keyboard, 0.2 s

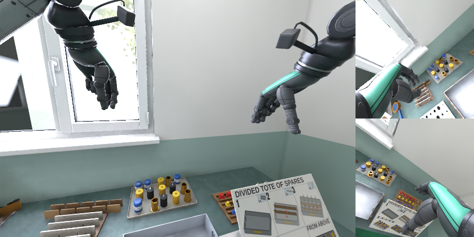R 260 66 320, 0 100 1, -13 0 99, 96, tips 15 -12 123, 21 106 124, 4 106 125, -13 107 122, -28 104 102. L -194 19 327, 0 100 0, 13 0 -99, 13, tips 15 -32 125, 24 -61 126, 6 -60 125, -10 -40 67, -21 -39 59. Base. Head -7 5. Camera 593, 0 17 99, 100 -1 0

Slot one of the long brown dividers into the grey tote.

L> x1 B 14 24 -4.7
